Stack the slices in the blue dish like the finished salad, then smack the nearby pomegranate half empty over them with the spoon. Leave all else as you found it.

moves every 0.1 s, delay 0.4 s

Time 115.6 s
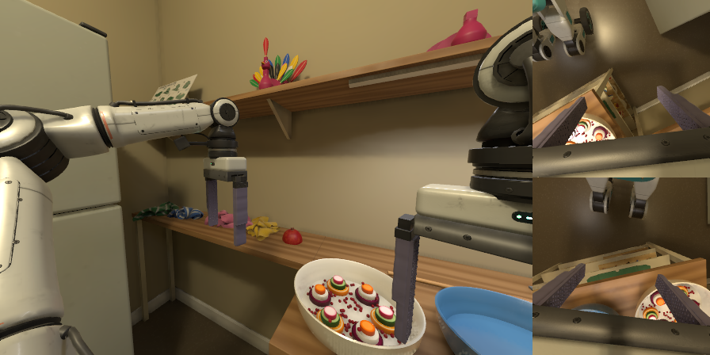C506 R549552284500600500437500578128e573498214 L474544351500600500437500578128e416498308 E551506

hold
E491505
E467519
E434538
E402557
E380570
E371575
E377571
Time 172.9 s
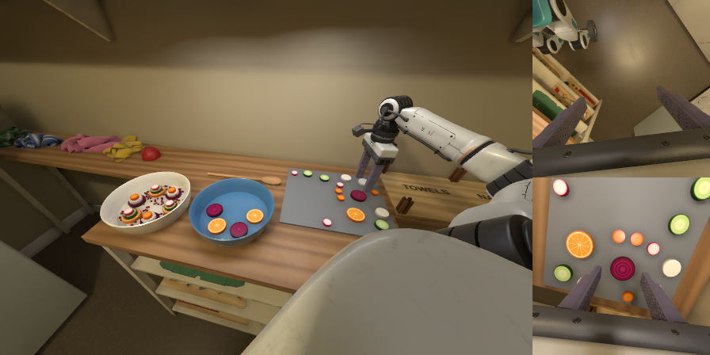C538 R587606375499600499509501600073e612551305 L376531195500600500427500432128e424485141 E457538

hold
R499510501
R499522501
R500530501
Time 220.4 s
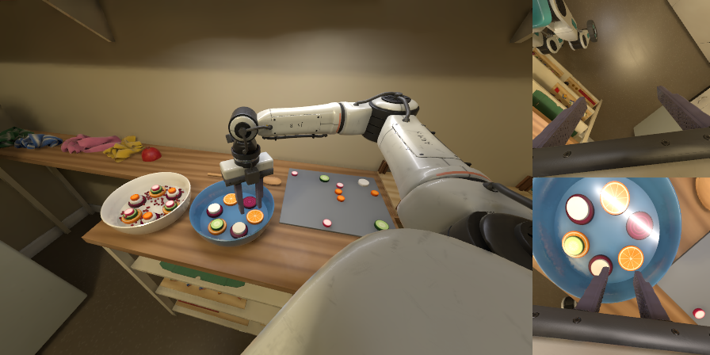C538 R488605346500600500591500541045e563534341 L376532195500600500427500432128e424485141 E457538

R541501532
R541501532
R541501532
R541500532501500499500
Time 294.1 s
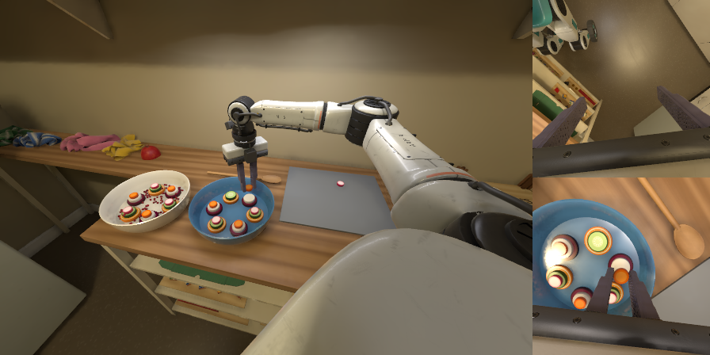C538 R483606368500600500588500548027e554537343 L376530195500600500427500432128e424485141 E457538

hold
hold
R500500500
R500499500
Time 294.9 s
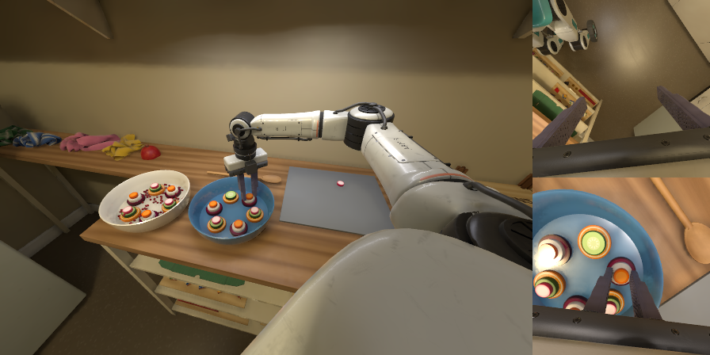C538 R483615368500600500588500548031e553539343 L376529195500600500427500432128e424485141 E457538

R525479506
R538490510
R546497512
R548500512
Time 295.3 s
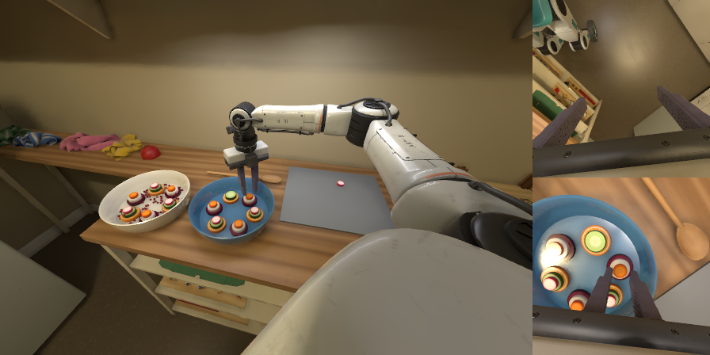C538 R484607368500600500588500548031e554537343 L376529195500600500427500432128e424485141 E457538

R548501512
R548501513500501500503
R548501513
R549500513
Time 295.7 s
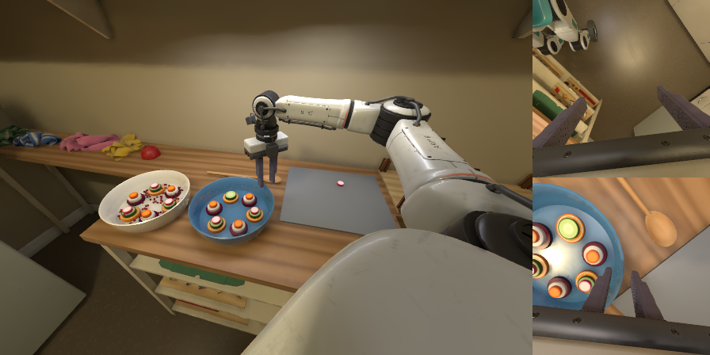C538 R501603372500600500588500547034e567536340 L376529195500600500427500432128e424485141 E457538

R550500513500501499500
R549501512
R548501512
R548501513500501500503
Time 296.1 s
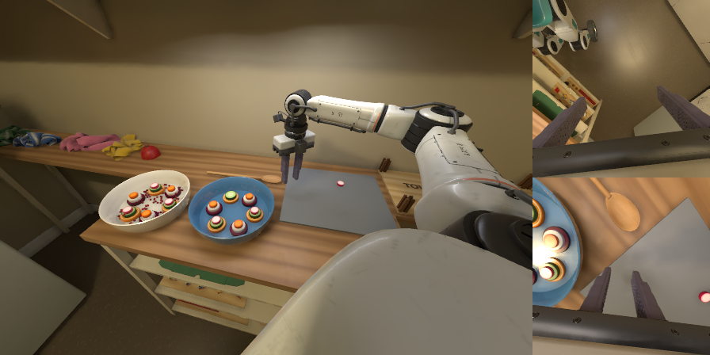C538 R523603378499600500588501547037e582538334 L376529195500600500427500432128e424485141 E457538

R549501513
R549500512500501499505
R548500512
R546501512
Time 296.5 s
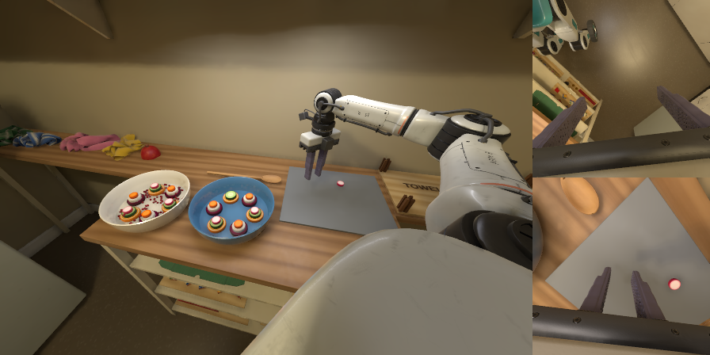C538 R545603384500600500589500546037e593539328 L376529195500600500427500432128e424485141 E457538

R537501510
R526500507
R513500504
hold
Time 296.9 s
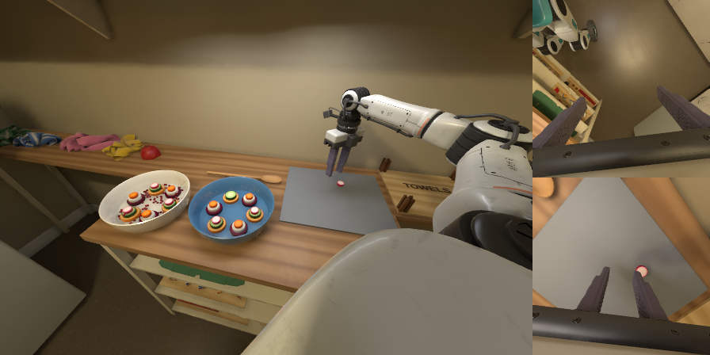C538 R566603389500600500589500545042e599540322 L376529195500600500427500432128e424485141 E457538

hold
hold
hold
hold
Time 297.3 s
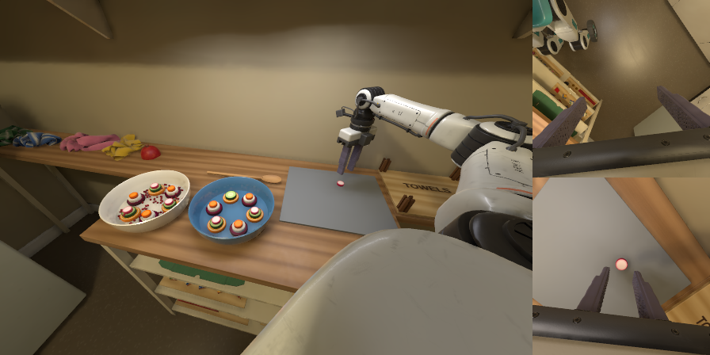C538 R576603392500600500589500545042e601540321 L376529195500600500427500432128e424485141 E457538

R499500500
hold
R499500500
hold
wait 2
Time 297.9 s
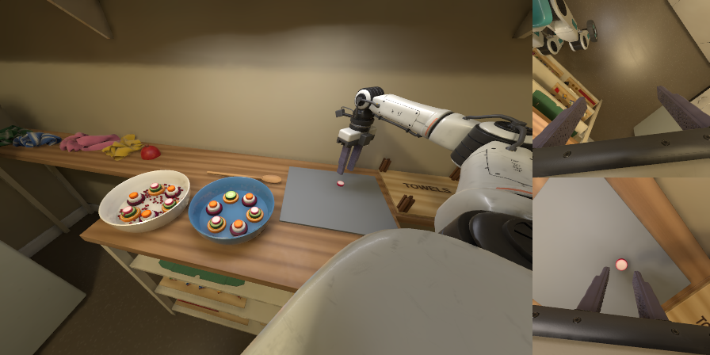C538 R576603392500600500589500545042e601540321 L376529195500600500427500432128e424485141 E457538

R500511500
R501523501
R501531501
R500532501500501501500
R501526501
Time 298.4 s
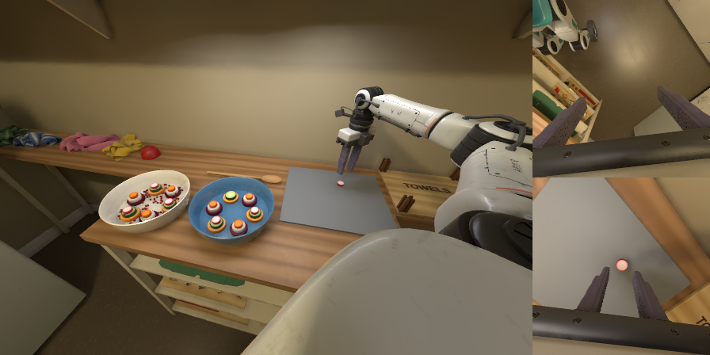C538 R575604392500600500589500545042e600540321 L376529195500600500427500432128e424485141 E457538

R501517500
R500508500
hold
hold
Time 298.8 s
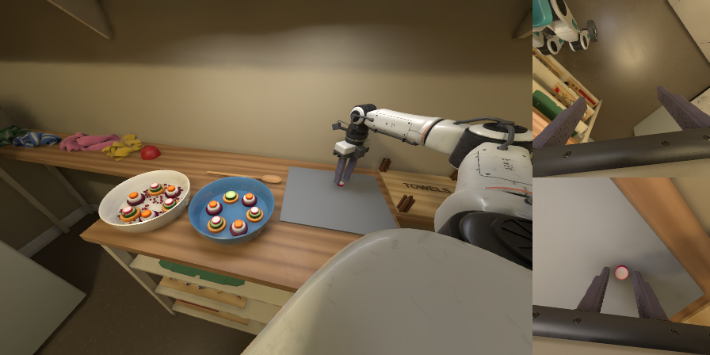C538 R576617392500600499590500544042e600541321 L376529195500600500427500432128e424485141 E457538

R500499500500500500497
hold
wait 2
R500500500500500500497
hold
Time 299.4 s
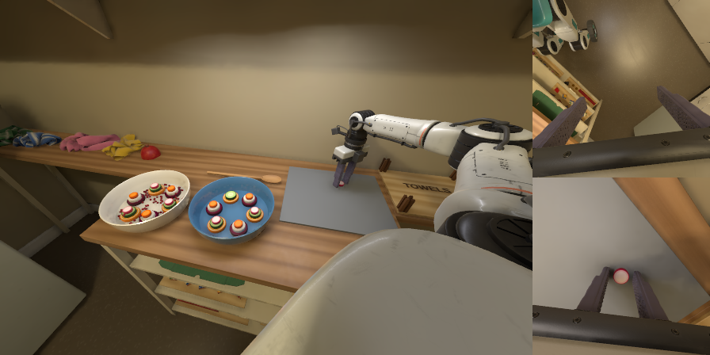C538 R576620392500600500590500544042e600541322 L376529195500600500427500432128e424485141 E457538

R500500500500500500497
hold
R500500500500500500497
hold
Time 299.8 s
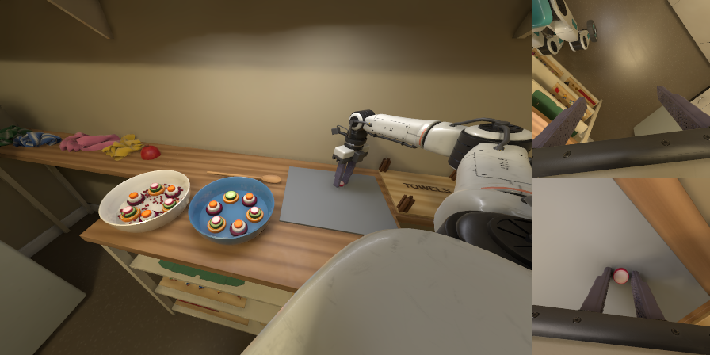C538 R576620392500600500590500544037e600541322 L376529195500600500427500432128e424485141 E457538

R500500500500500500497
hold
R500500500500500500497
hold
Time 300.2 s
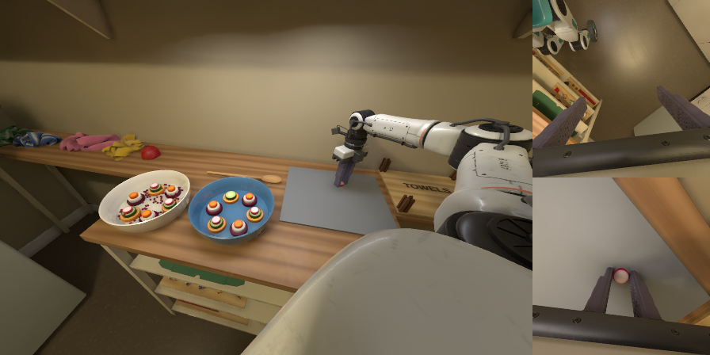C538 R576620392500600500590500544031e600541322 L376529195500600500427500432128e424485141 E457538

R500499500
R499493500
R497486499
R487478498
R476472496
R465471494500499500500
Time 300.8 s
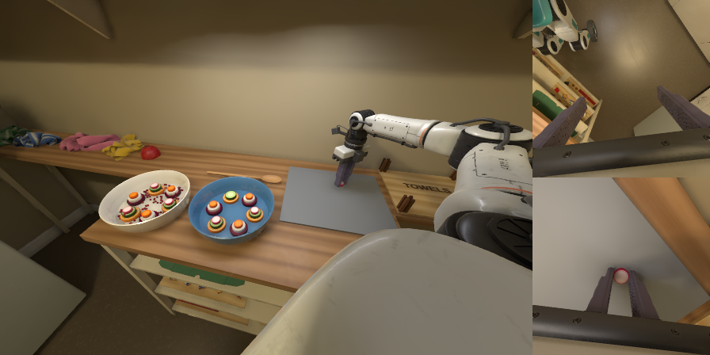C538 R576620392500600500590500544027e600541322 L376529195500600500427500432128e424485141 E457538

R460474493
R455482492
R453491491e485494513 Le500500499
R451497491
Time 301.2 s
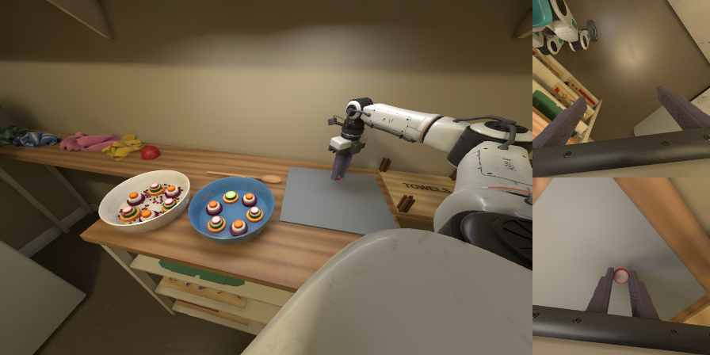C538 R568609391500600500590500544027e600541322 L376529195500600500427500432128e424485141 E457538

R449499491500499500500
R450502490
R450501491
R449501491
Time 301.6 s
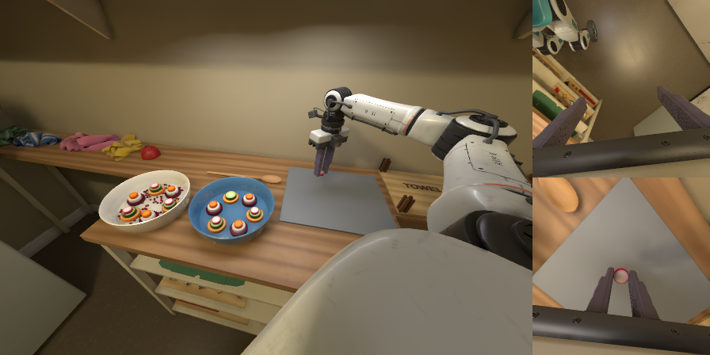C538 R548603387500600500589500545027e594540326 L376530195500600500427500432128e424485141 E457538

R449500491500499501500
R450500491
R450501491
R450501491e464496511
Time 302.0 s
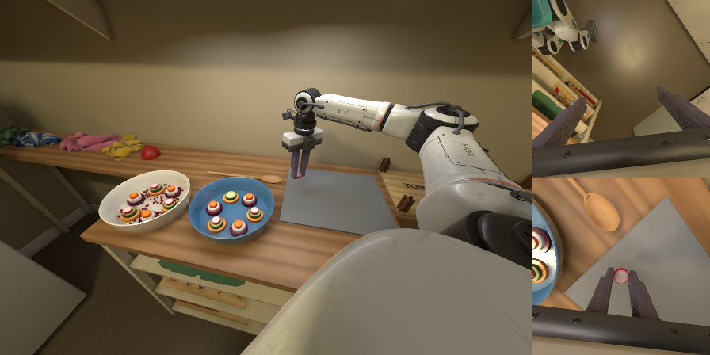C538 R525603383501600500589499546027e584538333 L376530195500600500427500432128e424485141 E457538

R450500491e462494509
R450500491
R450500491500499500500
R450501491
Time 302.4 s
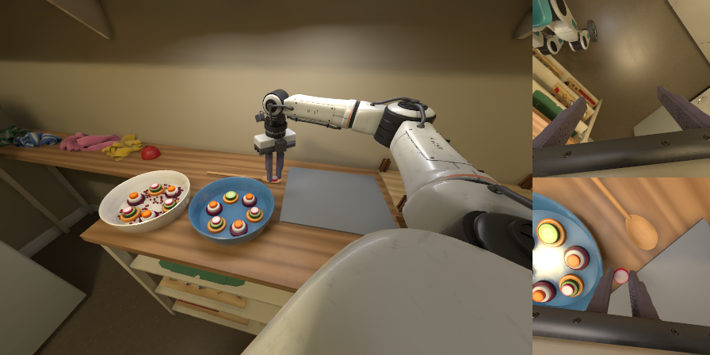C538 R503603379500600500589500546027e569537340 L376530195500600500427500432128e424485141 E457538

R452500492
R461500493
R473500495
R487500498
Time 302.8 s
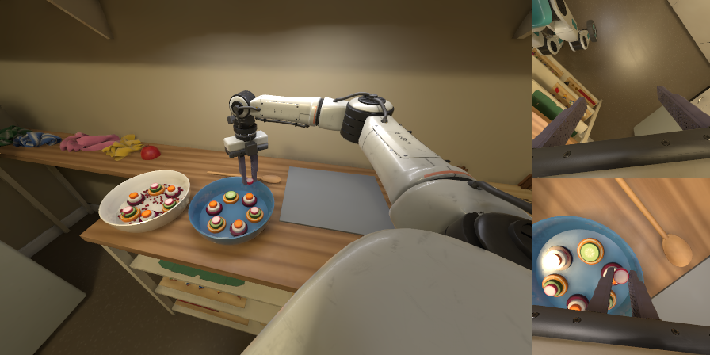C538 R481603375501600500588500547027e551535343 L376529195500600500427500432128e424485141 E457538

hold
R500500500500499501500
hold
hold
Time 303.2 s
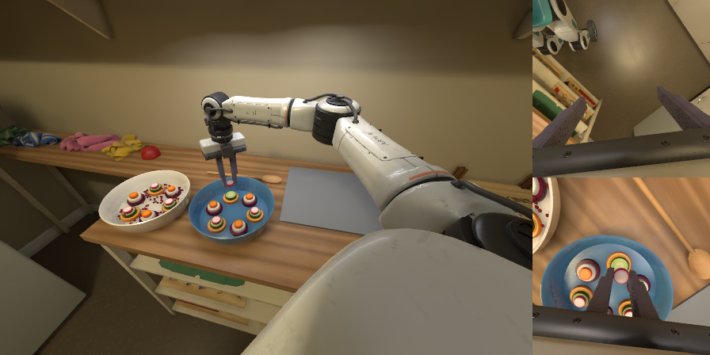C538 R465603372501600500588500547027e535535343 L376530195500600500427500432128e424485141 E457538

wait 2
R500508500
R500517500
R501522500
R501523500
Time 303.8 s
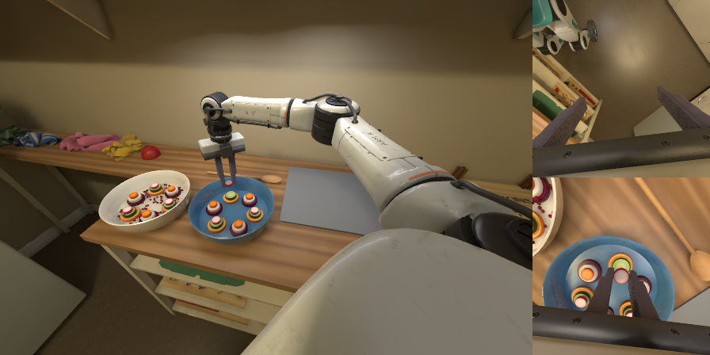C538 R465603372500600500588500548027e534535343 L376529195500600500427500432128e424485141 E457538

R500518500501500500500
R500511500501500500505
R500504500
R500501500
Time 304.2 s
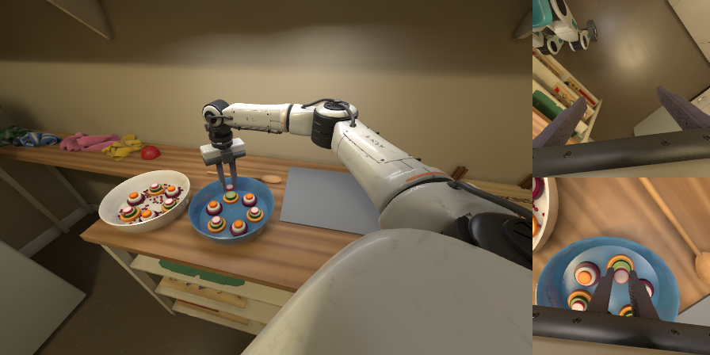C538 R465610372500600500588500548027e534538343 L376529195500600500427500432128e424485141 E457538

hold
hold
hold
R500499500
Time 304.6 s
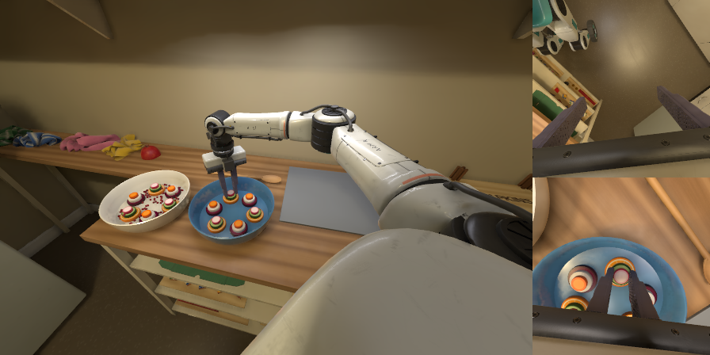C538 R465615372500600501588500548027e534540343 L376530195500600500427500432128e424485141 E457538

R500493500
R501485500500500500503
R503474499500501500500
R508466496500501500507
R519466491500502500500
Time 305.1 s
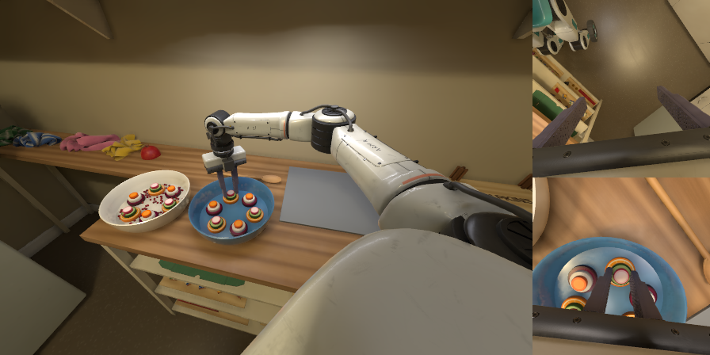C538 R465615372500600501588500548032e534540343 L376529195500600500427500432128e424485141 E457538

R529470486499503500504
R535473484499504499500
R538474483499504499504e538488497
R538474483499504500500
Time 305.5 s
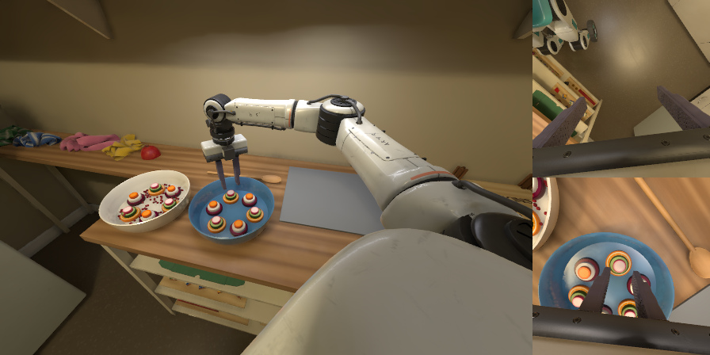C538 R468602371500600501588500547039e537536343 L376530195500600500427500432128e424485141 E457538

R538475483499504500505
R538475482499504499500
R539475482499504499504
R539475482499504499500
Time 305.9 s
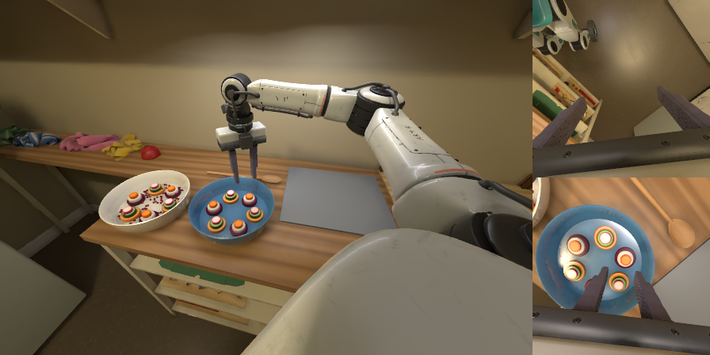C538 R484590364500600501591500541047e553531343 L376530195500600500427500432128e424485141 E457538

R538475483500504499504
R538475483499504499500
R537475483499504499500
R529480487
